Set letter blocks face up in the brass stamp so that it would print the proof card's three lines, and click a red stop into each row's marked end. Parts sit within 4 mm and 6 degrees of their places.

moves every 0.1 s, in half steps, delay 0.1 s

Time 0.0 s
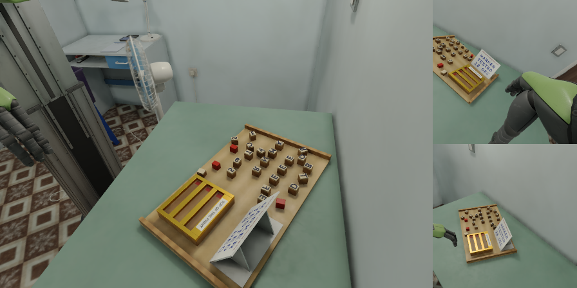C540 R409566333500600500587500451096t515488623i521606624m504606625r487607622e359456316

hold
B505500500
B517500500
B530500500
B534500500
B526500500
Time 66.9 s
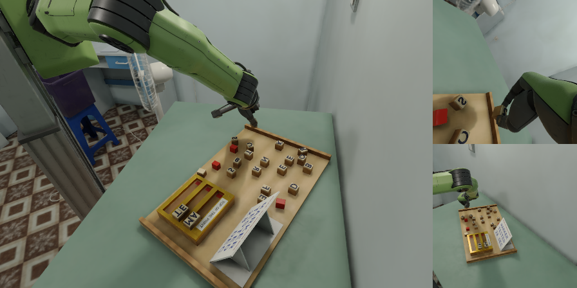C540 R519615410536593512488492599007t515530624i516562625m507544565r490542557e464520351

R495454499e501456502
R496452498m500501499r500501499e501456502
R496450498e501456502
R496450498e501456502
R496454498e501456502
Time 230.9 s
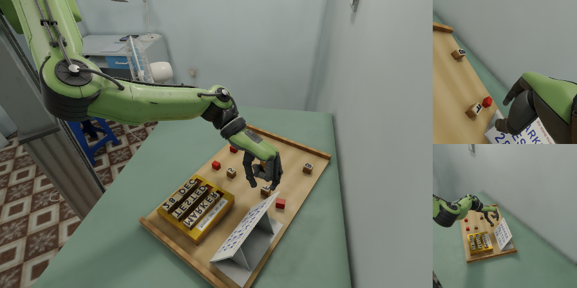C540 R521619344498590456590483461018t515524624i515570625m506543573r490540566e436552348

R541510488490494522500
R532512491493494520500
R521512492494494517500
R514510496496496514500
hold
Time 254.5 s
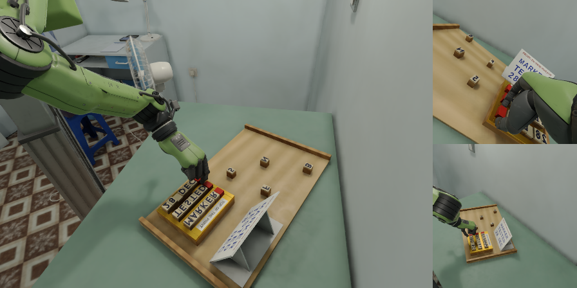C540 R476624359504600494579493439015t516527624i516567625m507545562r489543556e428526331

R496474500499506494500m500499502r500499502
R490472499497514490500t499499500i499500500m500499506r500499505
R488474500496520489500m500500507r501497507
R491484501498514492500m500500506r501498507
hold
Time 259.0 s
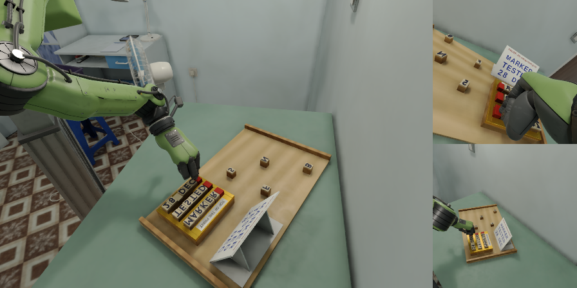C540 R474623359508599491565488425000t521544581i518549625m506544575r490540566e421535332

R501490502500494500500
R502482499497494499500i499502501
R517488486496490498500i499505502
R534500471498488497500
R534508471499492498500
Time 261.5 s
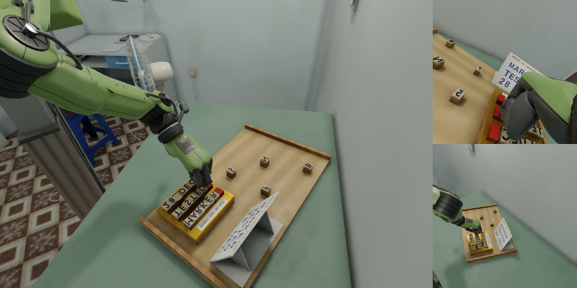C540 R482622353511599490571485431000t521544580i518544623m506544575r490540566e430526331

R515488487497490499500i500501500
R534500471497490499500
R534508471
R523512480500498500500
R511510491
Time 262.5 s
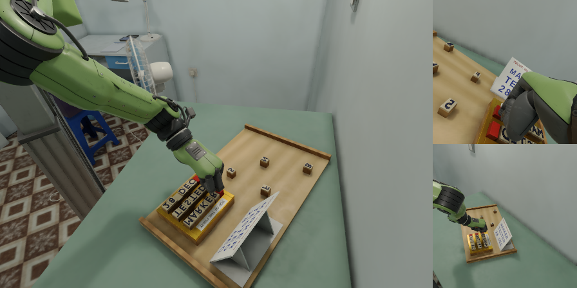C540 R489623348513599489574484435000t521543581i518545623m506544575r490540566e431526332

R499522498i499503501
R499524498502502503500i499504501
R500526496i499504501
hold
Ri499504501
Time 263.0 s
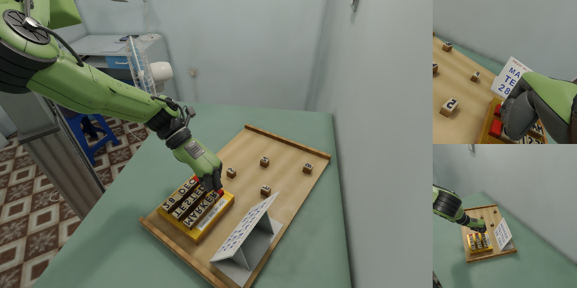C540 R488623349513599489572483433000t521544580i517548624m506544575r490540566e429528332

hold
R501524495
R505518493502498503500
R506510490502496503500
R506502490499494503500
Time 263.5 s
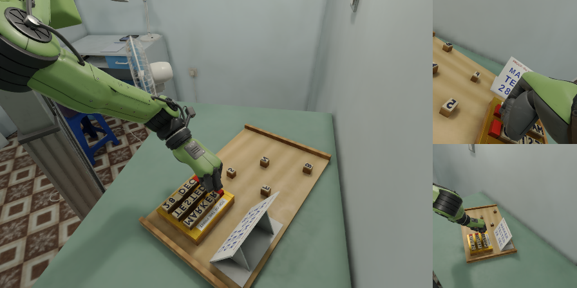C540 R489623348513599490573483434000t521544580i517547624m506544575r490540566e431526332

R505494493499494503500
R504486495500494500500i499505502
R498482501i500503501
R496488505500498500500i500499500
hold
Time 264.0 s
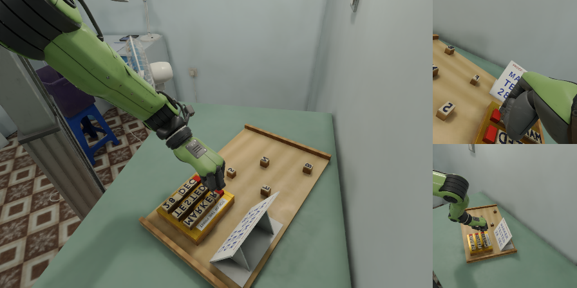C540 R489620348513599490576483437000t521544580i517550625m506544575r490540566e442516334

hold
hold
hold
hold
hold
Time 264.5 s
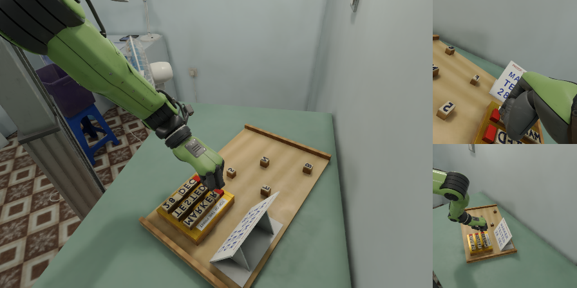C540 R489620347513599490576484437000t521544580i517547624m506544575r490540566e442516334

Re511494503
Re512494505
Re512494505
Re512494505
Re512494505
Re512494505
Re512494505
R505494504496496500500
R510484510489490502500
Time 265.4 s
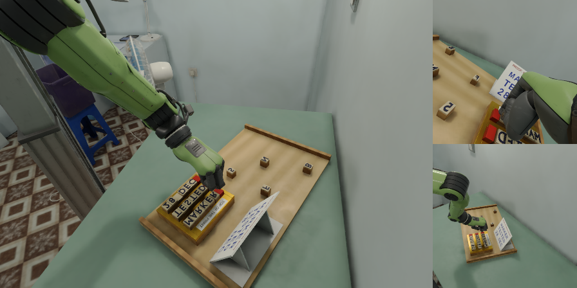C540 R490620348513599489577483438000t521544580i517547624m506544575r490540566e442516334

R525478520484480505500
R544480528482468508500
R558486529484460512500
R562494524489456513500
R559502519494456513500
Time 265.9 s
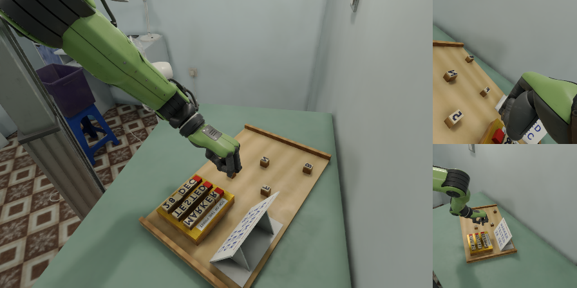C540 R501616354511597479593483467000t521544580i517547624m506544575r490540566e447514336

R552506514497458511500
R542508508499462510500
R535510505500464507500
R532510503503464505500
R528510500503464505500
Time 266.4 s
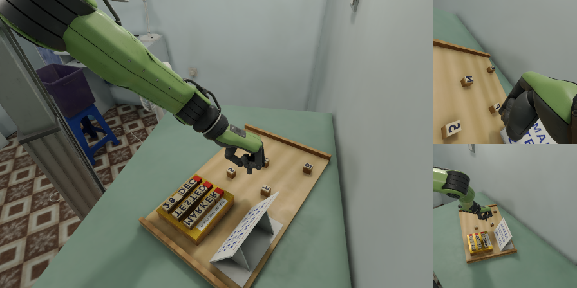C540 R512618356509598481600491503000t521544580i517547624m506544575r490540566e445517336

R524510498502464503500
R519508496503464501500
R513506495503466501500
R509504492503466498500
R507502492503464498500
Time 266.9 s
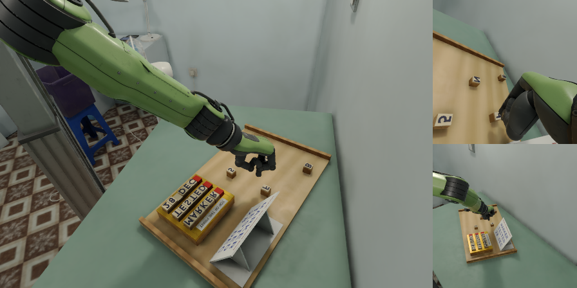C540 R517620355513598487593492536000t521544580i517547624m506544575r490540566e441521335

R502500492503464498500
R499498491504464495500
R497496490505464493500
R491494489505464493500
R486492487503464494500
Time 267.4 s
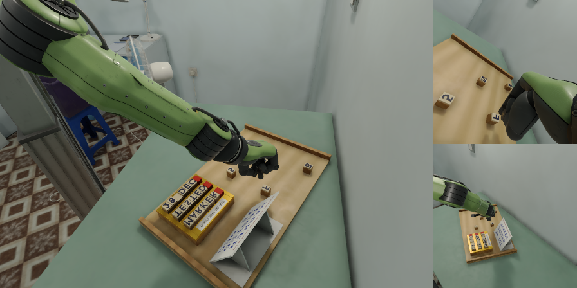C540 R517619352521598496575486565000t521544580i517547624m506544575r490540566e439524335

R483488487505464493500
R480484489506462490500
R476480486505460488500
R470476485505458488500
R462472483506456487500
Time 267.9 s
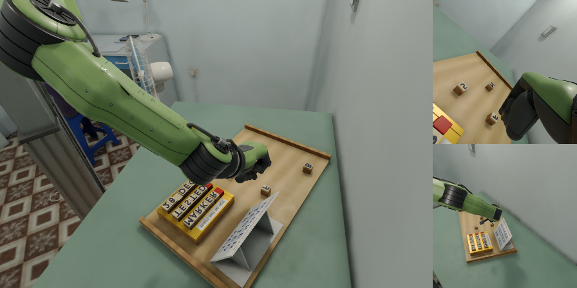C540 R512615349529595510545477587000t521544580i517547624m506544575r490540566e438525335

R458466483507454484500
R450458481508450482500
R443450477509446479500
R439446478508444477500
R440444479508446477500
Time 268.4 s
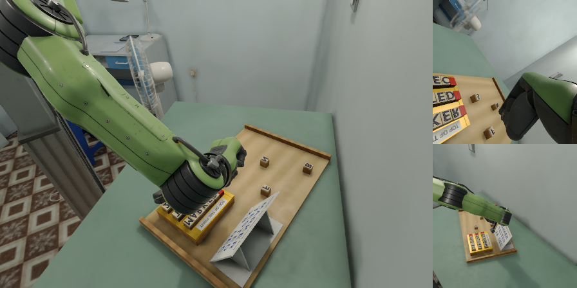C540 R498603343537587532495467594000t521544580i517547624m506544575r490540566e438524334

R446450483508454482500
R456458488508464486500
R471472494506476490500
R487488498
hold
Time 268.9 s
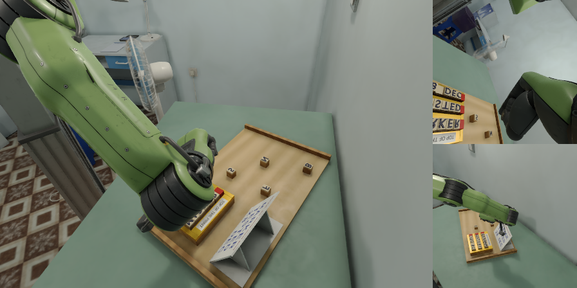C540 R488593340536580547465465587000t521544580i517547624m506544575r490540566e439521334

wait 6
Rt500500502i499504501
Rt500499515i498518504
Rt497483537i497539504
Rt495455541i497547501
Rt495448528i500545496
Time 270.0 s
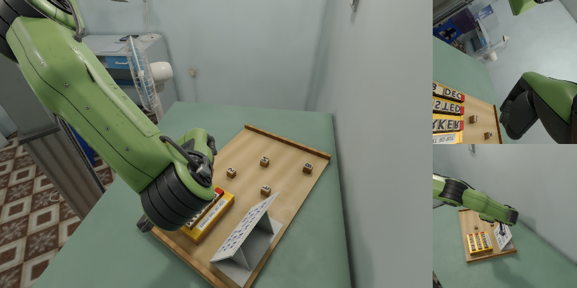C540 R489593340536581547465465587004t519538606i515570629m506544575r490540566e439521334

Rt497459509
Rt499480498i501515496
hold
hold
hold
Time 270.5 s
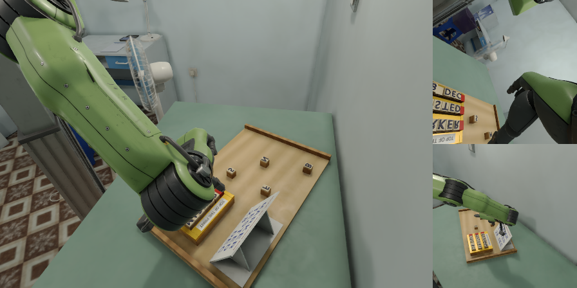C540 R489593340536581547465465587071t515489623i515605624m506544575r490540566e439521334

hold
hold
hold
hold
hold
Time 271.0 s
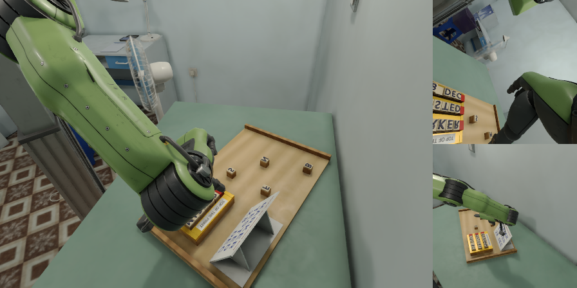C540 R489593340536581547465465587072t515488623i515606624m506544575r490540566e439521334

hold
hold
hold
hold
hold
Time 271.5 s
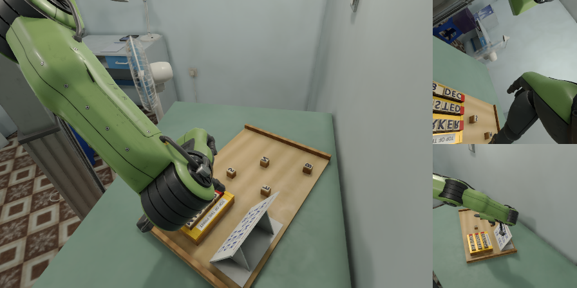C540 R489593340536581547465465587072t515488623i515606624m506544575r490540566e439521334

done
